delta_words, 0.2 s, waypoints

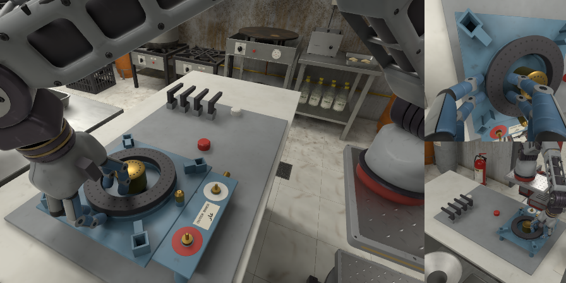R -180 325 257, 10 97 22, 40 -24 88, 40, tips 19 -27 147, 18 28 147, -18 28 147, -18 -26 147. Base. Camera 417, 3 59 80, 100 -4 0

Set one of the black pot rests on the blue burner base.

R up 17 away 1 tipaway 0 close 1t500501500i500500500m500499499r500500500 B500500500
